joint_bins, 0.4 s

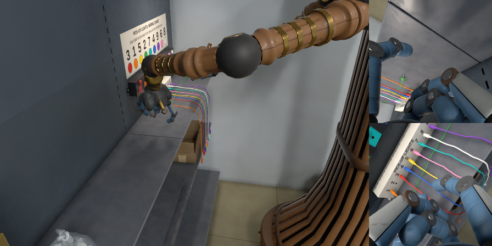R joints 51 47 -92 121 2 -103 -112, 712 -210 1140, 66 -31 -68, -67 17 -72, 0, tips 0 26 138, 20 -2 178, 0 -23 91, -19 -1 179. L joints 42 82 -103 82 95 -56 -62, 806 173 1087, 14 -35 -93, 18 93 -32, 0, tips 0 -28 136, 54 0 178, 0 24 85, -54 0 179. Torso joints 552. Base. Camera 399 1190 1641, 24 -84 -48, -97 -24 -5

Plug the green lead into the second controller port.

128 128 127 130 126 125 129 0 128 128 128 128 128 128 128 128 128 128 128 128 97 132 120 131 100 141 213 0 128 128 128 128 128 128 128 128 128 128 128 128 128 128 128 128
